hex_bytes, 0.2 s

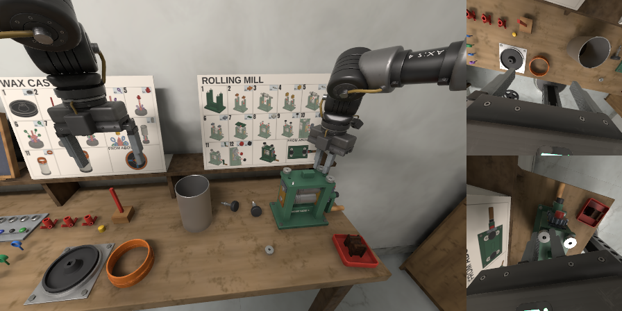R 278 315 449, 0 100 0, 55 0 -83, 21. L -268 206 322, 0 100 0, 100 0 10, 110. Base. Camera 498, 0 52 85, 100 0 0

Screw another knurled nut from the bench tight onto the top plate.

8008008007FB804DB7E2E800800800800800800000800800800
